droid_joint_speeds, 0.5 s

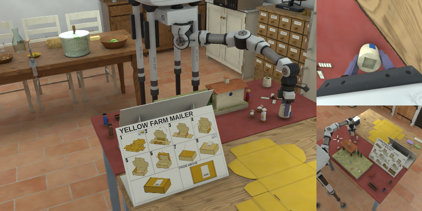R joints -48 95 110 53 73 77 -61, 863 262 40, 0 0 -100, 86 -52 0, 55. Torso joints 632. Base. Camera 1938 -872 847, -82 33 -46, 40 92 -5

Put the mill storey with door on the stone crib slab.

[-0.01, 0.04, -0.02, 0.01, -0.02, 0.03, 0.00, 0.59, 0.000, 0.000, 0.000, 0.000]
